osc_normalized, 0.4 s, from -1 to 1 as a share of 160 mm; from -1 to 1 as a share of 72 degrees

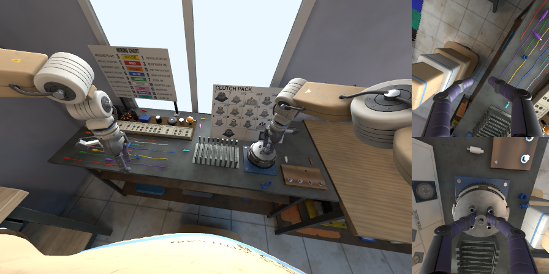R 511 -215 908, 0 0 -100, -100 -3 0, 16, tips 0 -15 145, 0 18 146. L 299 322 1001, -11 0 -99, 86 50 -10, 27, tips 0 22 146, 0 -22 147. Base. Head 8 49. Camera 96 12 1436, 64 9 -76, 14 -99 0

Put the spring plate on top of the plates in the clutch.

[-0.004, 0.000, -0.024, 0.000, 0.000, 0.000, 0.98, 0.000, 0.000, 0.000, 0.000, 0.000, 0.000, 0.000, 0.000, 0.000, 0.000, 0.000, 0.000, 0.56, 0.000, 0.000, 0.000, 0.000, 0.000, 0.000, 0.000, 0.000, 0.000, 0.000, 0.000]
